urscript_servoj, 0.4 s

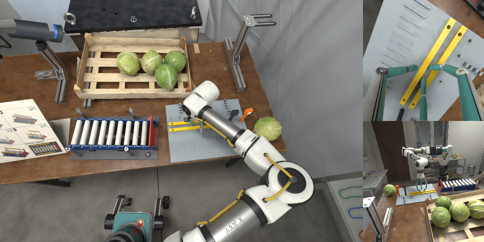R joints 112 61 -116 108 93 -76 36, 581 -360 43, 0 0 -100, 99 14 0, 35, tips 0 -24 199, 21 12 200, -20 12 200. Torso joints 254. Base. Camera 227 -263 868, 41 -2 -91, 3 -100 3
servoj([1.9536, 1.0719, -2.0164, 1.8832, 1.6176, -1.3330, 0.6359])
rq_move(205)
set_thumb([0.000, -0.024, 0.199])
set_index([0.021, 0.012, 0.200])
set_middle([-0.020, 0.012, 0.200])
set_torso([0.254])
set_base([0.000, 0.000, 0.0000])

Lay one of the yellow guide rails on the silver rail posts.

servoj([1.9323, 1.0670, -2.0170, 1.8763, 1.6061, -1.3077, 0.6278])
set_thumb([0.000, -0.023, 0.199])
set_index([0.020, 0.012, 0.200])
set_middle([-0.020, 0.011, 0.200])
set_base([0.000, 0.000, 0.0001])
